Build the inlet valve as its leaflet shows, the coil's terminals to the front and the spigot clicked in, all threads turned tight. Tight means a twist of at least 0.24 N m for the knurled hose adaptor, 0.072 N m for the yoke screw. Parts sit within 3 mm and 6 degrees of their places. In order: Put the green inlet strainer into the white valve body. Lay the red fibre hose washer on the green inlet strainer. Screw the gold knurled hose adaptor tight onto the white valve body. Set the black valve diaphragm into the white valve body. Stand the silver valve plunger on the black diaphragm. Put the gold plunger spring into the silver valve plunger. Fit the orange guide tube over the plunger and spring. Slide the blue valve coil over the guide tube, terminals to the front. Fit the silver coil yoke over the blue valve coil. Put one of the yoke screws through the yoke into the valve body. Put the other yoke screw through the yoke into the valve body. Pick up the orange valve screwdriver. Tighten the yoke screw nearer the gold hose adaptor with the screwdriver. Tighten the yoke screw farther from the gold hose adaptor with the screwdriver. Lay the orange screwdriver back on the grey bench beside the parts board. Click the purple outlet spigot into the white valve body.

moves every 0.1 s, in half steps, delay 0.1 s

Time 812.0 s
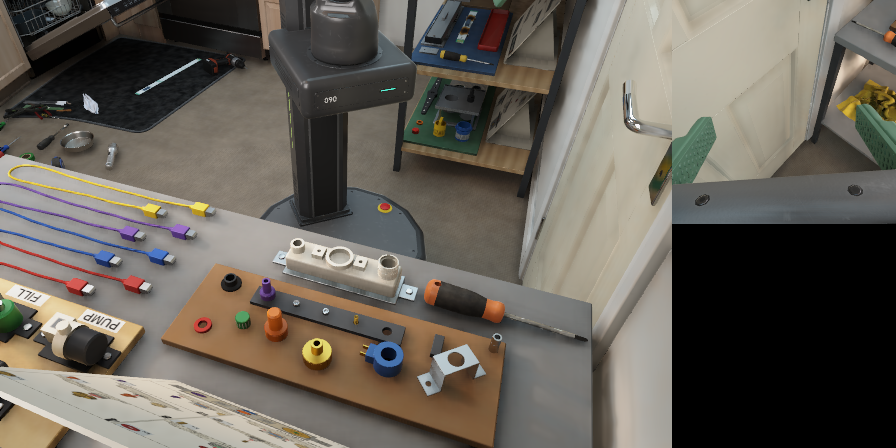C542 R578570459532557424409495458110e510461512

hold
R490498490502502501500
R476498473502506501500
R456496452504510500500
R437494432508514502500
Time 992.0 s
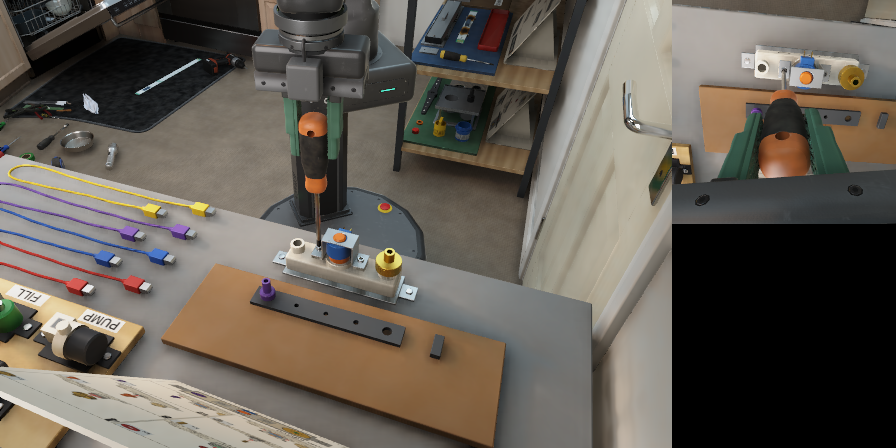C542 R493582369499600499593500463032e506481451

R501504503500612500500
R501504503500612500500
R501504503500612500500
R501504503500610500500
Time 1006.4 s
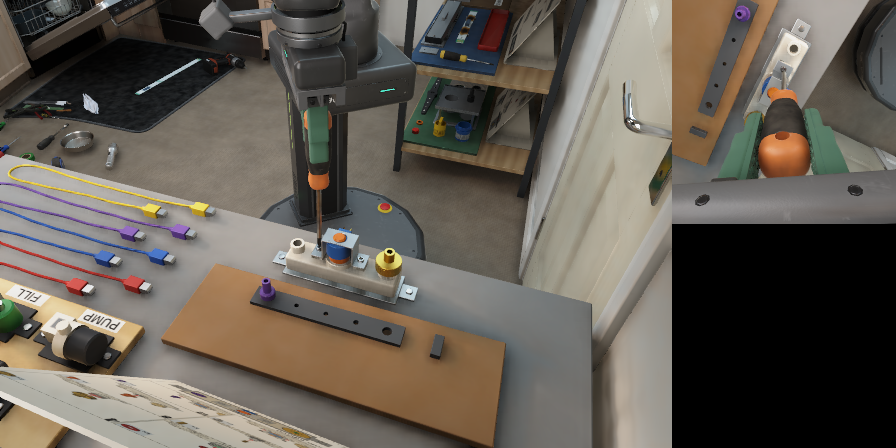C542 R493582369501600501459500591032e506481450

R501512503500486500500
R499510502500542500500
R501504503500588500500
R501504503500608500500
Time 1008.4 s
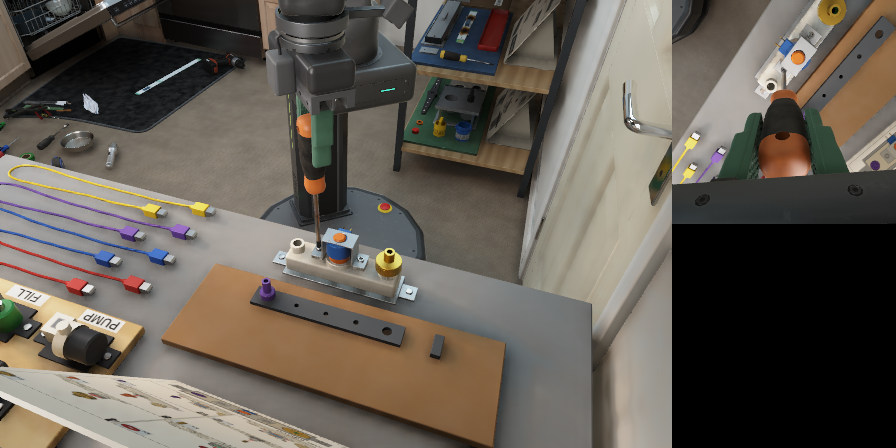C542 R493583369499600500518500402032e506481450

R501504503498614499500
R501504503500614500500
R501504503500606500500
R501504503500566500500
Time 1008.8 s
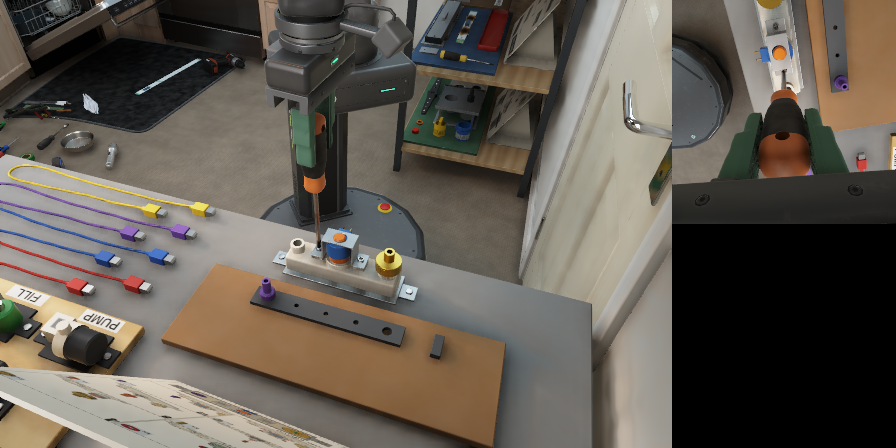C542 R493583369499600501440500420032e506482450

R501504503498526499500
hold
hold
R502496501500484500500
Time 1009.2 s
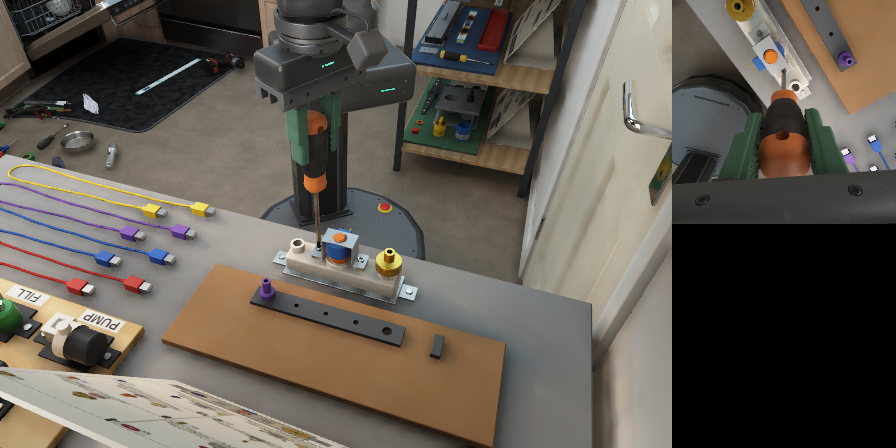C542 R493583369499600501425500434032e506482450

R502490501500464500500
R501488503500432500500
R501492503500404500500
R501498503500392500500
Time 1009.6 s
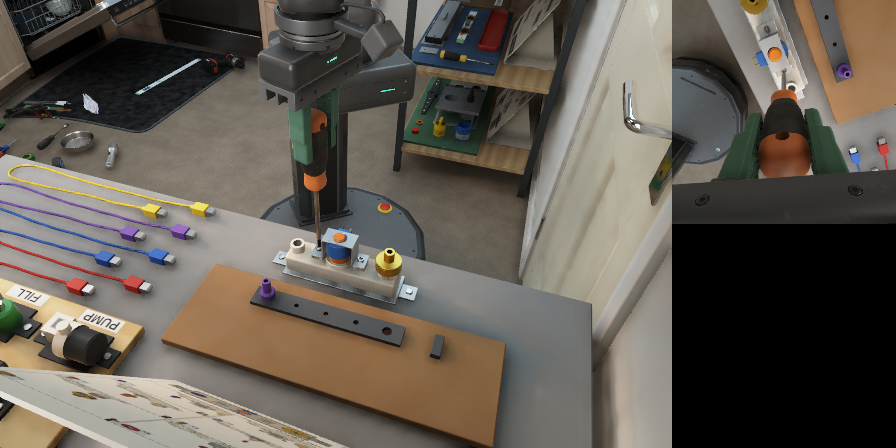C542 R493582369499600501455500411032e506481451

R501498503500390500500
R501498503500390500500
R501498503500388500500
R502498501500388500500
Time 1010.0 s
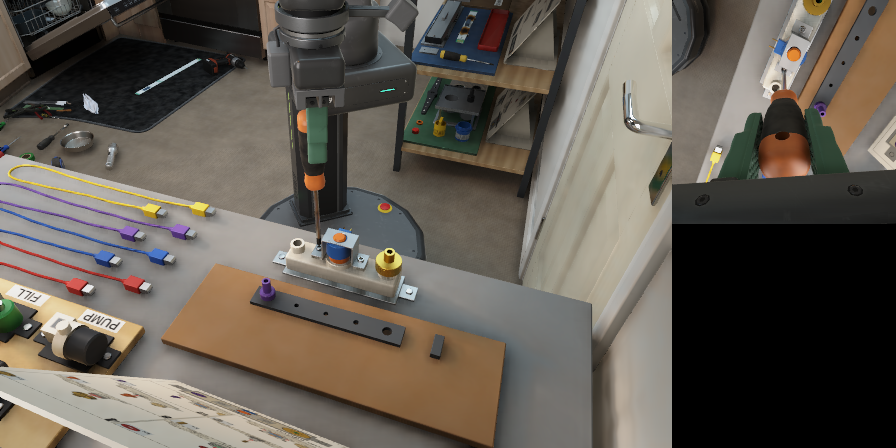C542 R493582369499600500536500407032e506481451

R500498500500390500500
R499498502500390500500
R501498503500388500500
R501496503500388500500
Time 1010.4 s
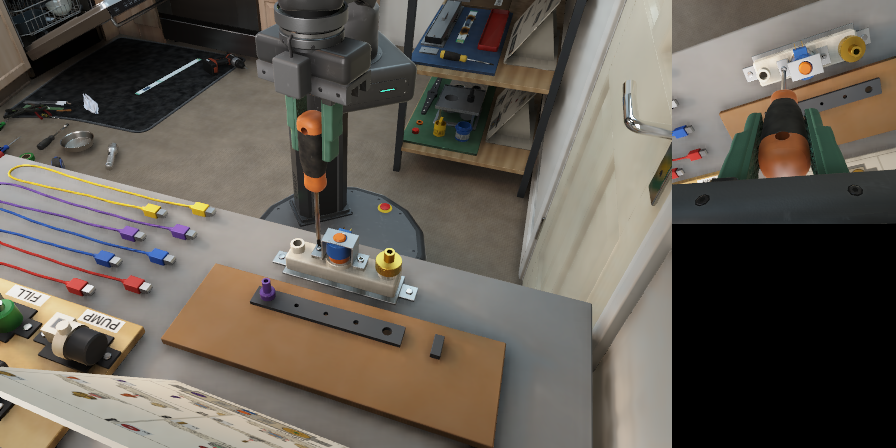C542 R493582369500600499593500464032e506481451

R501498503500390500500
R501498503500390500500
R501498503500388500500
R501498503500388500500
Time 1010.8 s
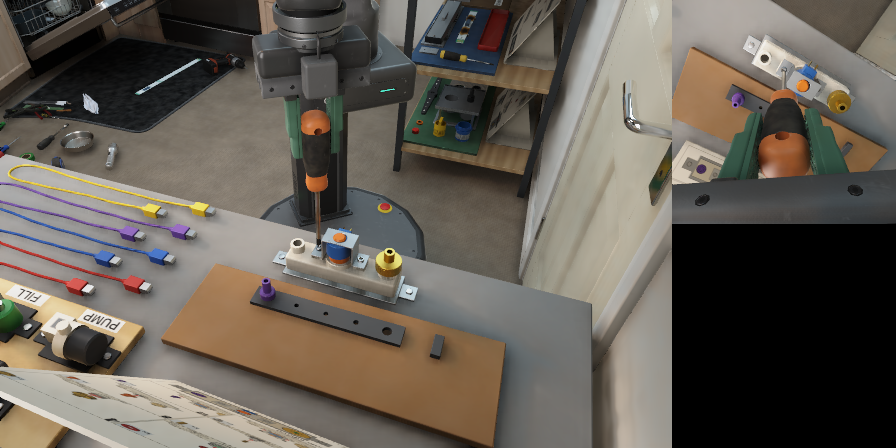C542 R493582369500600499589500545032e506481451

R501498503500390500500
R501498503498390499500
R501498503498388499500
R501498503500388500500
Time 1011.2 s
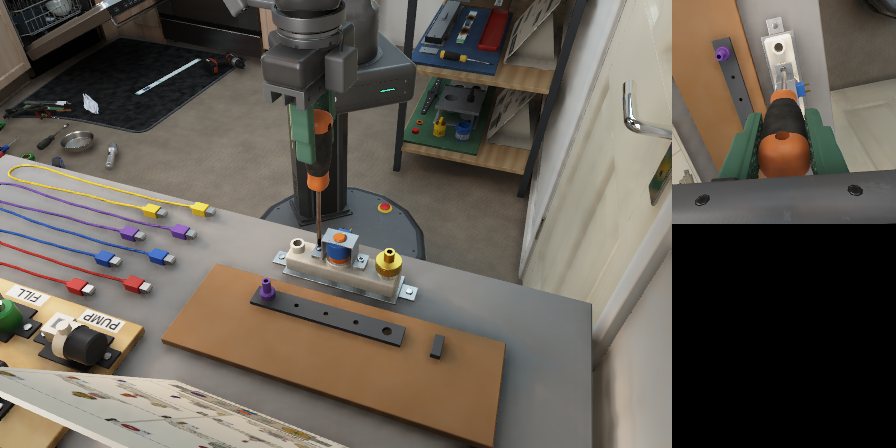C542 R493582369502600500527500596032e506481451

R501498503500390500500
R501498503500390500500
R501498503500396500500
R501506503500436500500
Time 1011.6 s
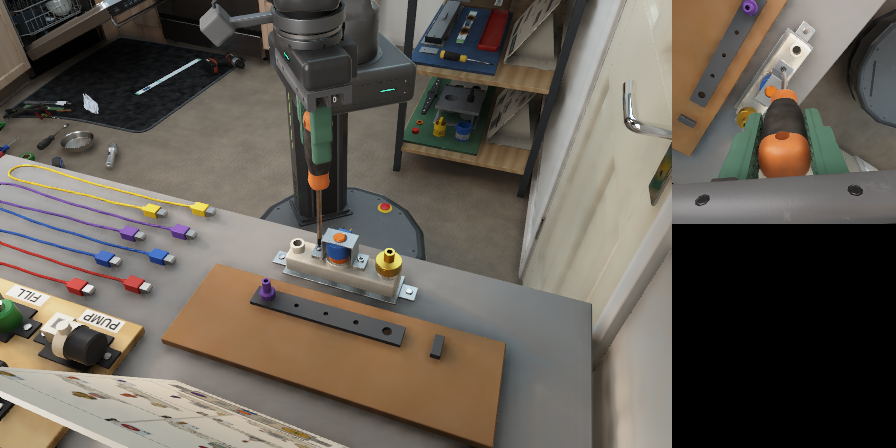C542 R493582369501600501456500590032e506481450

R501512503498484499500
R501510503498542499500
R501504503500588500500
R502504501500608500500
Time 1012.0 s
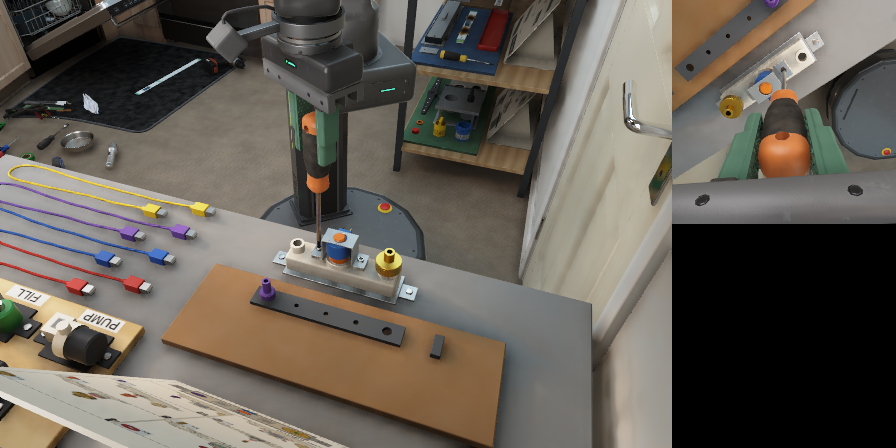C542 R493583369501600500450500587032e506481450

R502504501500612500500
R501504503500614500500
R499504502500614500500
R499504502500614500500
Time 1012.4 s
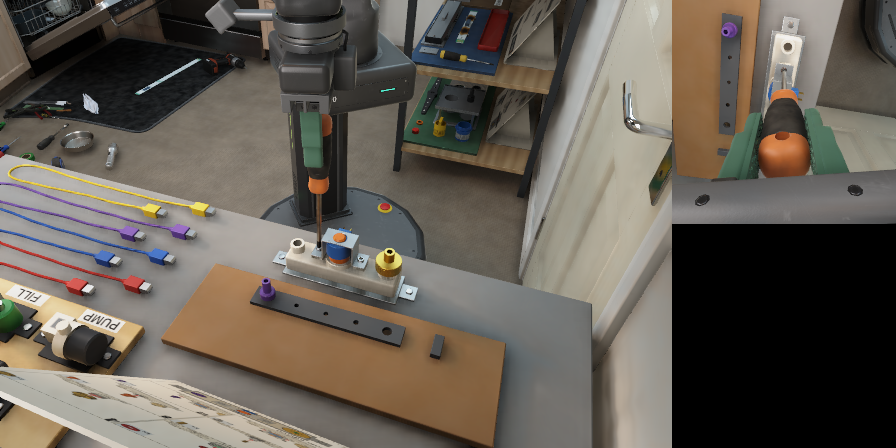C542 R493583369501600499530500595032e506481450

R501504503500614500500
R501504503500612500500
R501504503500612500500
R499504502501614498500
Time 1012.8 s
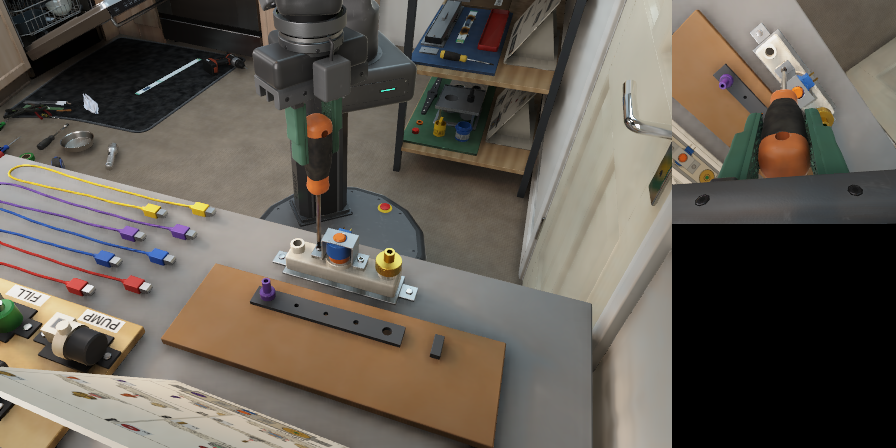C542 R493583369500600499591500542032e506481451

R501504503501614498500
R501504503500614500500
R501504503500612500500
R501504503500612500500
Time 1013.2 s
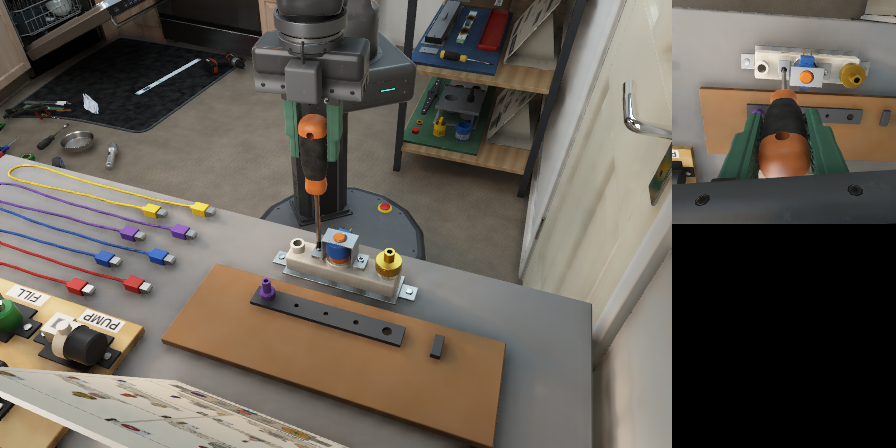C542 R493583369499600499592500460032e506481450

R501504503500614500500
R501504503500614500500
R501504503498614499500
R501504503498612499500
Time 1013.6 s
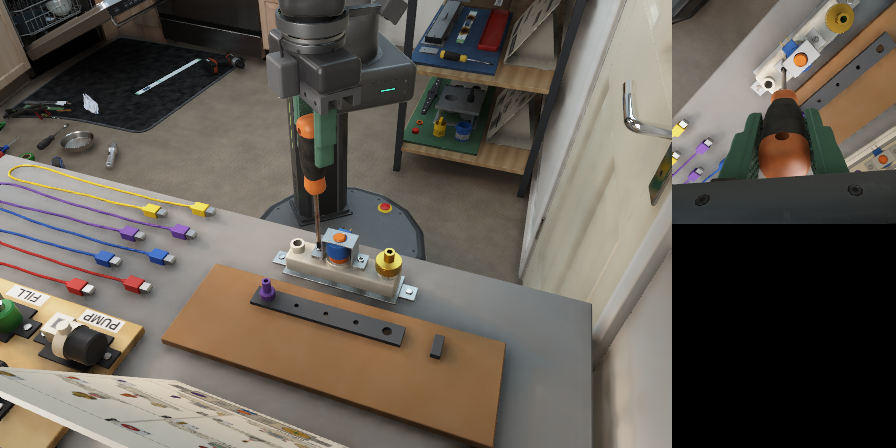C542 R493583369499600500532500405032e506481450

R501504503500612500500
R501504503500614500500
R501504503500606500500
R501504503498566499500
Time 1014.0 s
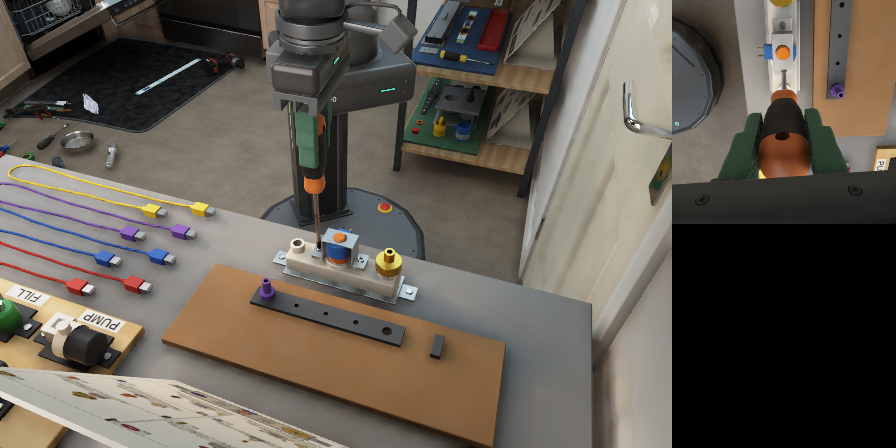C542 R493583369499600501452500412032e506482450

R501504503500526500500
hold
hold
R501496503500484500500
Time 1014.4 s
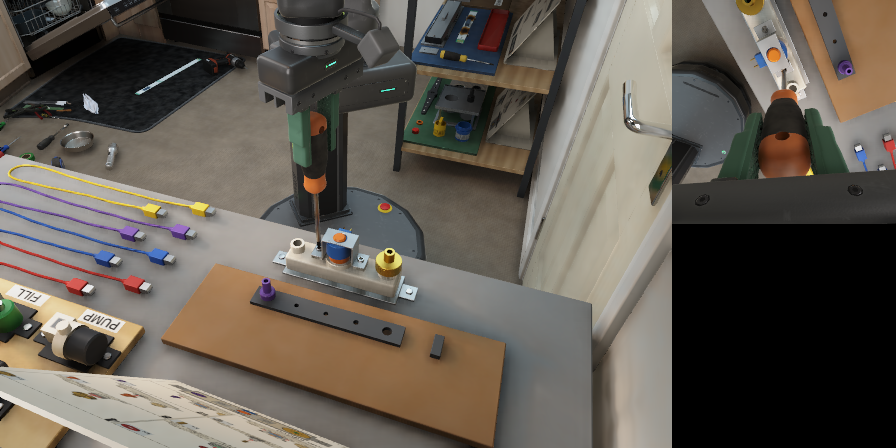C542 R493583369499600501435500424032e506482450

R501490503500464500500
R501488503498432499500
R501492503498404499500
R501498503500392500500
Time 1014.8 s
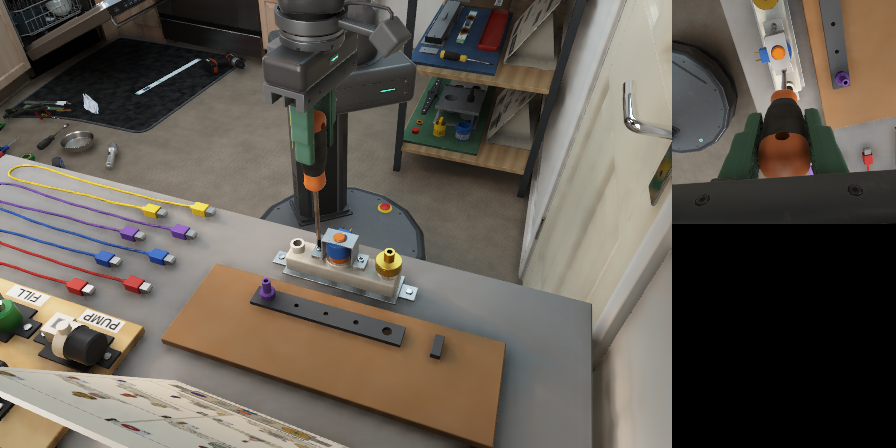C542 R493582369499600500469500405032e506481451

R502498501500390500500
R502498501500390500500
R501498503500390500500
R501498503500388500500
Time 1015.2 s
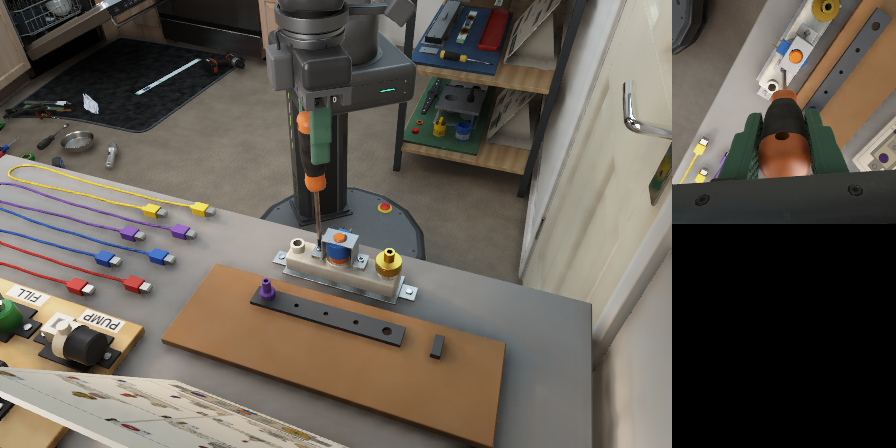C542 R493582369499600499549500413032e506481451

R501498503500388500500
R501498503500390500500
R501498503500390500500
R501496503498388499500
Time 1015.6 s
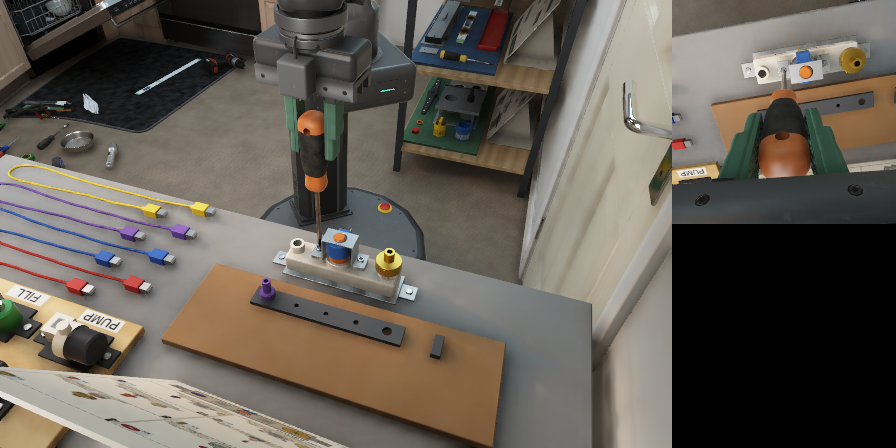C542 R493582369500600499597500477032e506481451

R501498503498388499500
R499498502499390502500
R500498500499390502500
R502498501500388500500
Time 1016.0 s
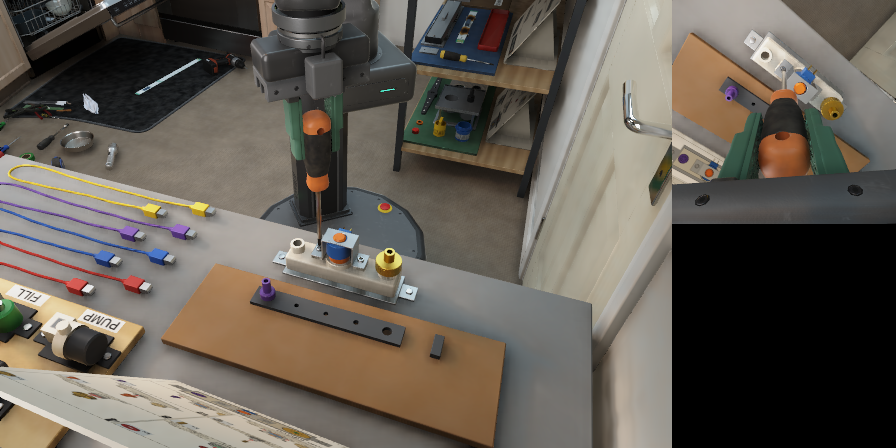C542 R493582369501600499582500557032e506481451

R501498503500388500500
R500498504500390500500
R500498504500390500500
R501498503498388499500
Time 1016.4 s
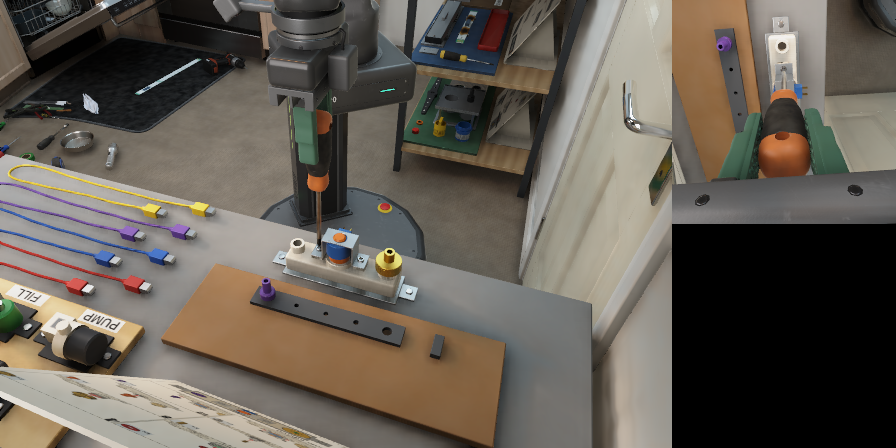C542 R493582369501600500513499599032e506481450

R501498503498388499500
R501498503500390500500
R501500503499398502500
R501506503500436500500
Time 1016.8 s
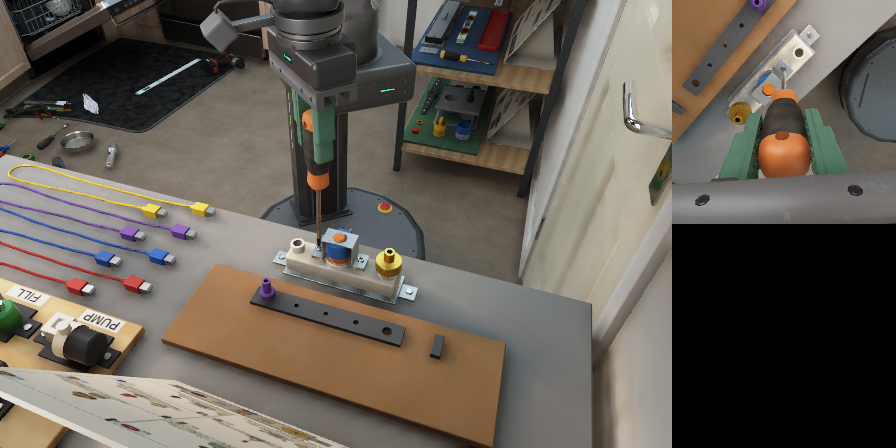C542 R493582369501600501435500576032e506481450

R501510503500484500500
R500508500500542500500
R501504503500588500500
R501504503500608500500
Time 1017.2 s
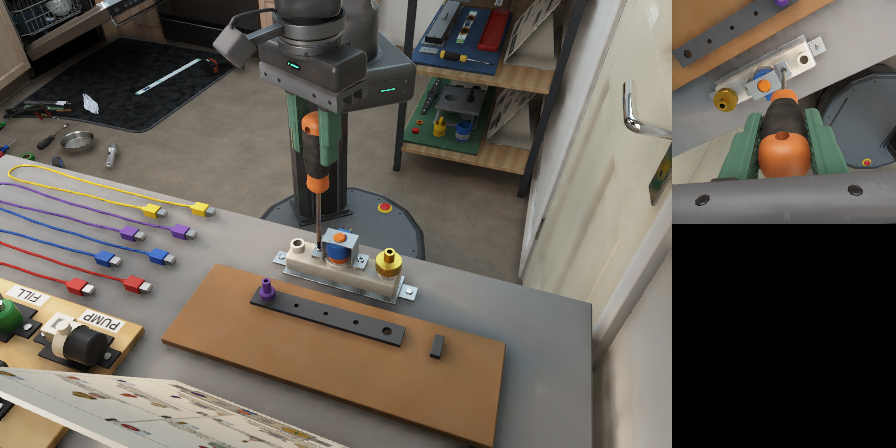C542 R493583369501600501438500579032e506482450

R501504503500612500500
R501504503500614500500
R501504503500614500500
R501504503500612500500
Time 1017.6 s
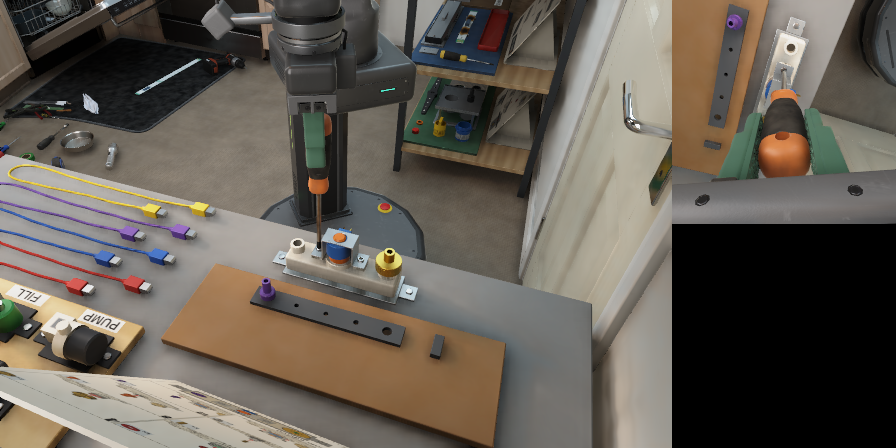C542 R493583369501600500516500599032e506481450

R499504502500612500500
R499504502500614500500
R501504503500614500500
R501504503500614500500
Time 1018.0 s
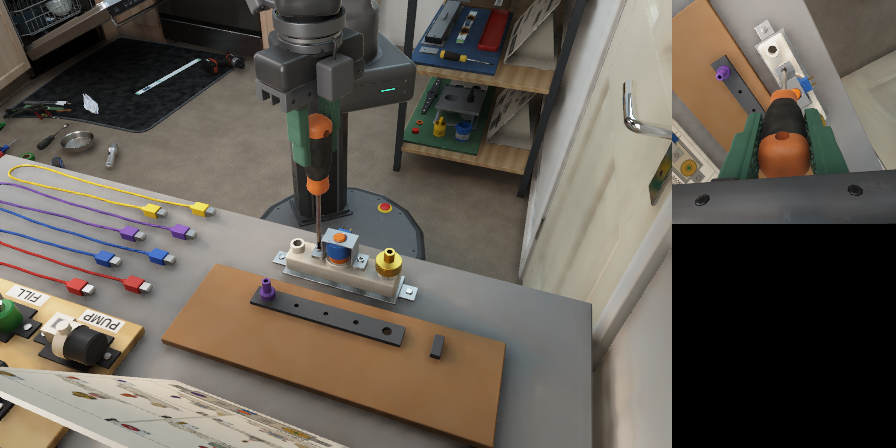C542 R493583369501600499584500554032e506481451

R501504503500612500500
R501504503501612498500
R501504503500614500500
R501504503500614500500
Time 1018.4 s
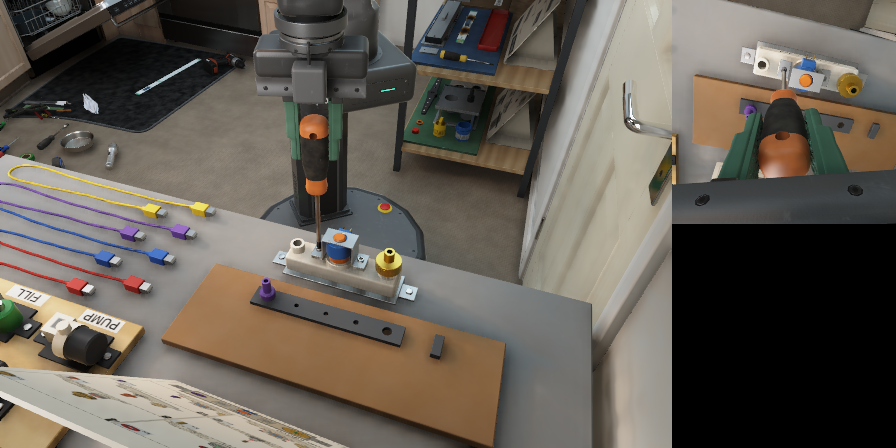C542 R493583369500600499597500474032e506481450

R501504503500614500500
R501504503500612500500
R501504503500612500500
R501504503498614499500
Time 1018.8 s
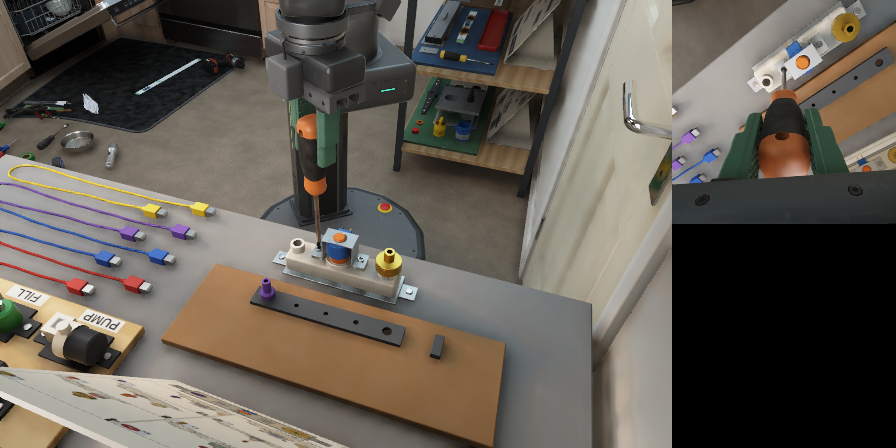C542 R493583369498600500546500411032e507481450

R500504504498614499500
R501504503500612500500
R501504503500606500500
R501504503500568500500
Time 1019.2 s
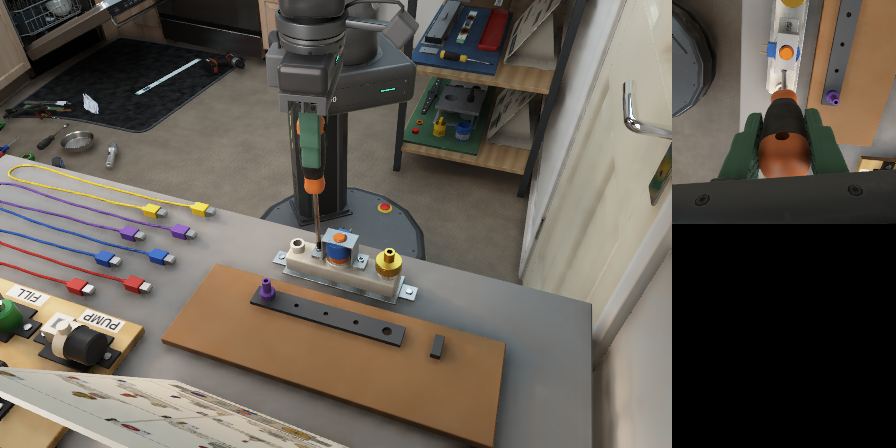C542 R493583369499600501465500406032e506482450

hold
hold
hold
R501496503500486500500
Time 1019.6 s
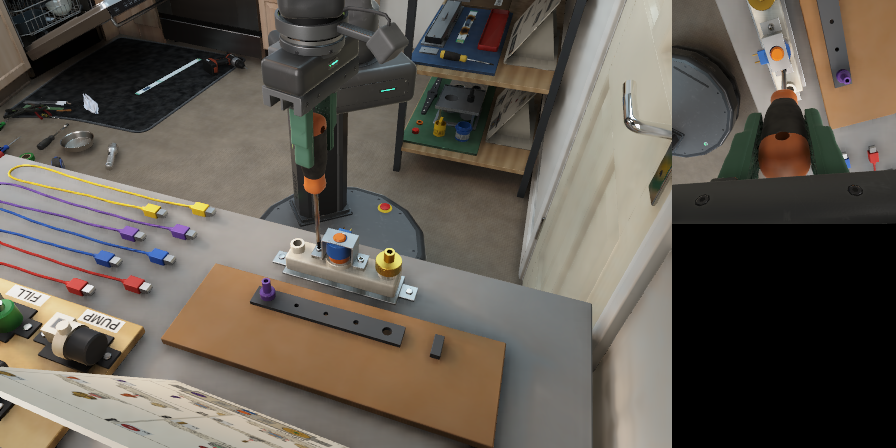C542 R493583369499600501448500415032e506482450

R501490503500464500500
R501488503500432500500
R501492503500404500500
R502498501500392500500
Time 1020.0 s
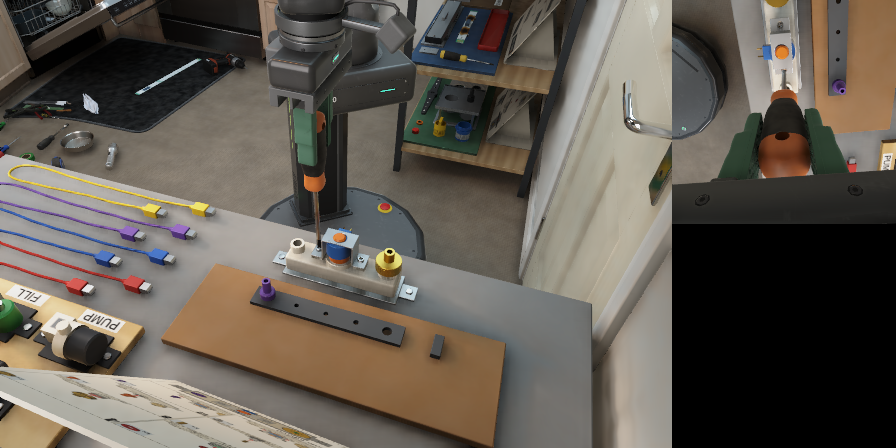C542 R493582369499600501483500402032e506481451

R502498501498390499500
R501498503500390500500
R501498503500390500500
R501498503500388500500
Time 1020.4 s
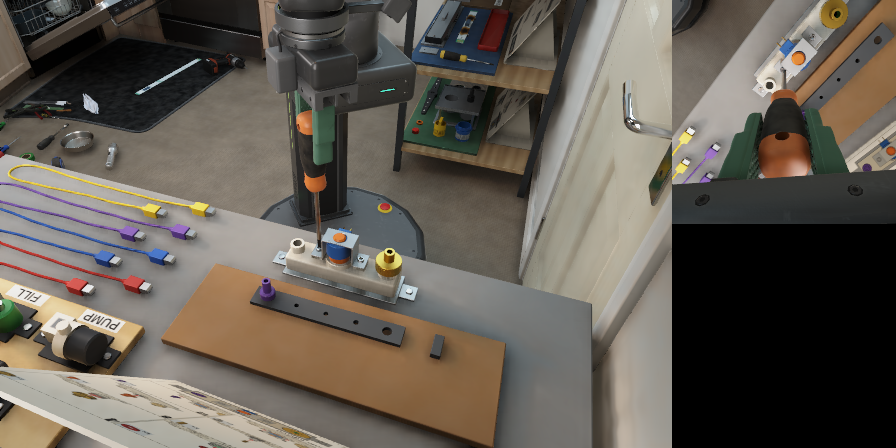C542 R493582369499600499561500421032e506481451

R499498502500388500500
R501498503500390500500
R502498501500390500500
R501498503500388500500
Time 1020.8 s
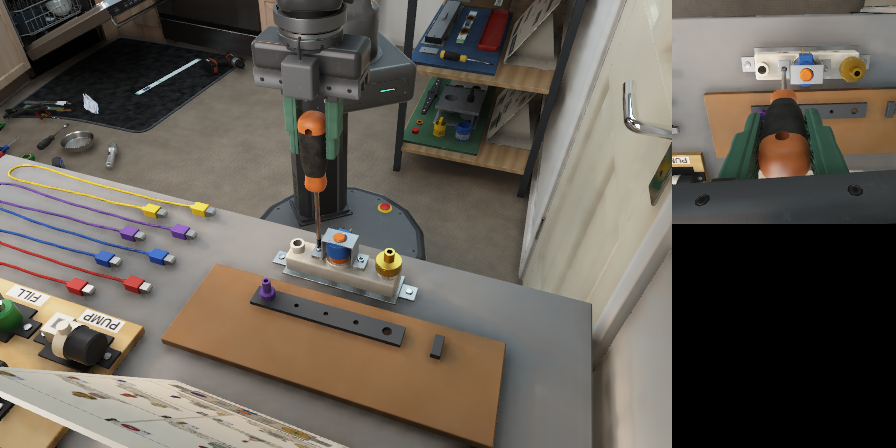C542 R493582369500600499600500492032e506481451

R501498503500388500500
R501498503498390499500
R501498503498390499500
R501496503499390502500
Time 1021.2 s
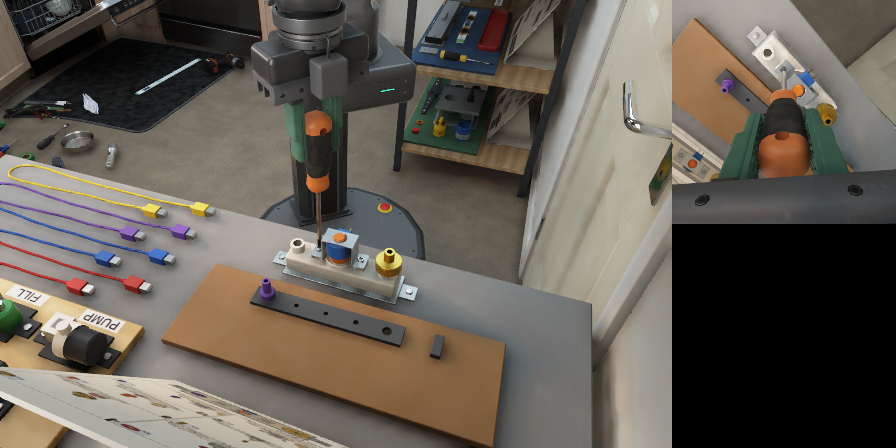C542 R493582369501600499580500561032e506481451

R501496503499388502500
R501498503500388500500
R501498503500390500500
R501498503500390500500
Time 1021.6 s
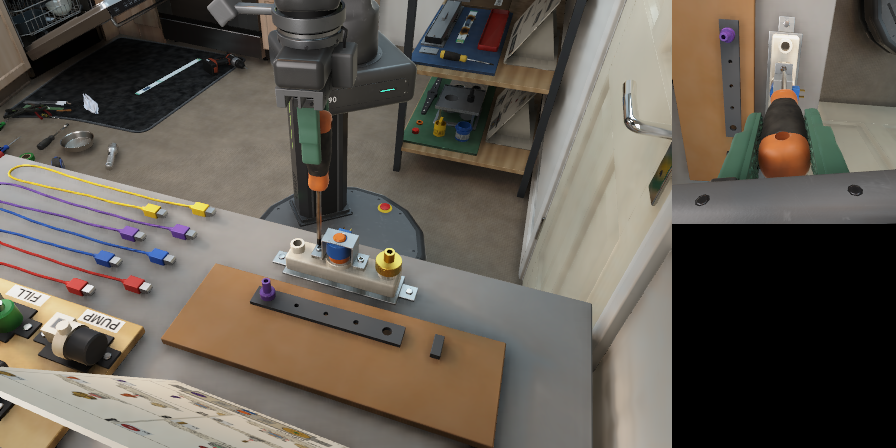C542 R493582369502600500498500600032e506481450

R501498503500388500500
R499500502498388499500
R501500503498396499500
R500506504500436500500
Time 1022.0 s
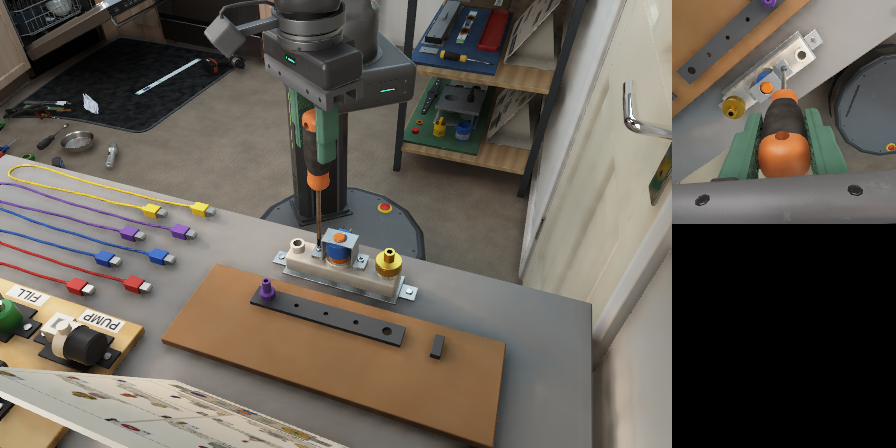C542 R493582369501600501431500573032e506481450

R501512503500486500500
R502510501500542500500
R502504501500588500500
R501504503500608500500
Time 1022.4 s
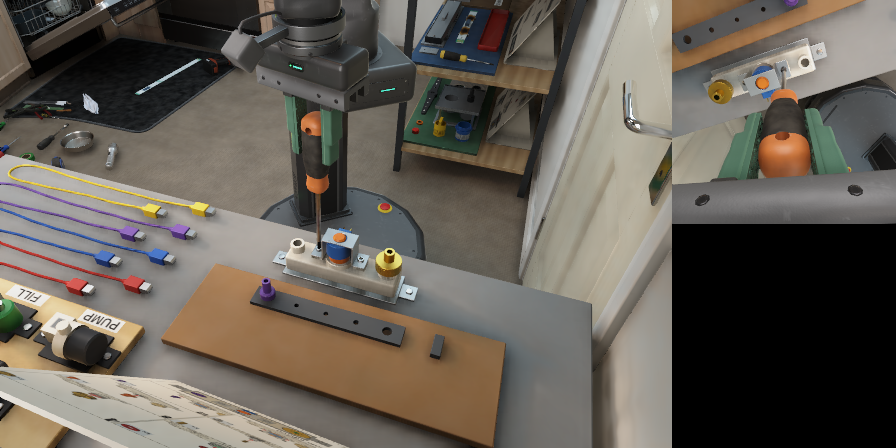C542 R493583369501600501427500569032e506482449

R501504503500612500500
R501504503500614500500
R501504503500614500500
R501504503500614500500
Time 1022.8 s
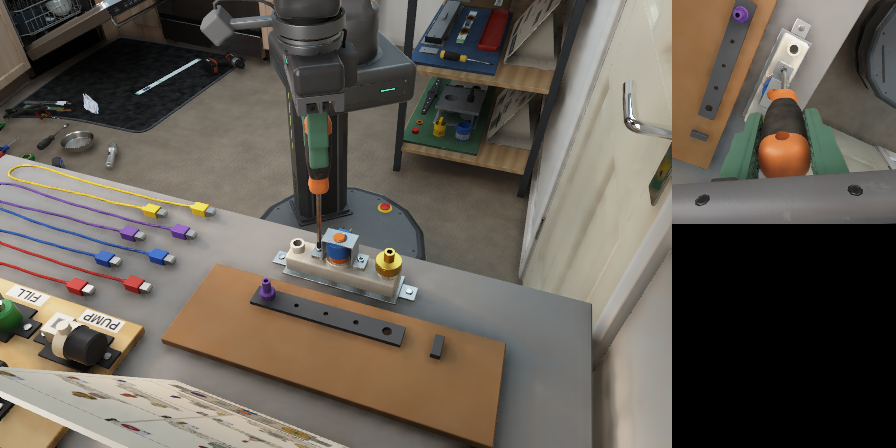C542 R493583369502600500502500600032e506481450

R499504502500612500500
R499504502500612500500
R499504502500614500500
R501504503500614500500
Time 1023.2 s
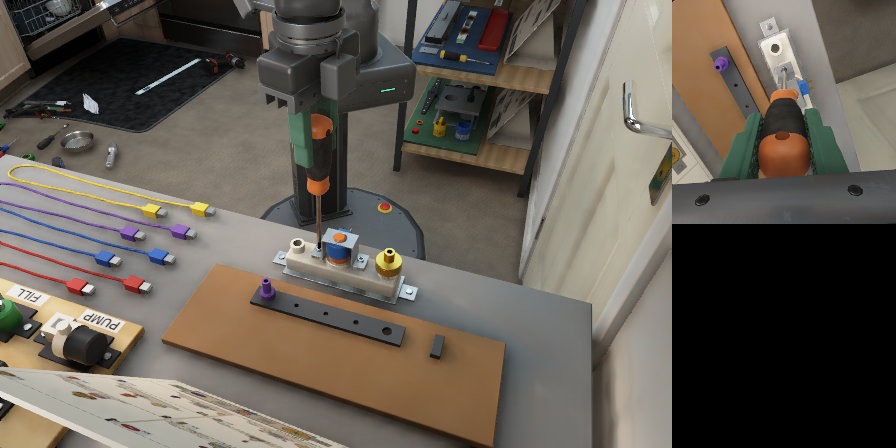C542 R493583369501600499575500566032e506481450

R501504503500614500500
R501504503500612500500
R501504503500612500500
R501504503500614500500
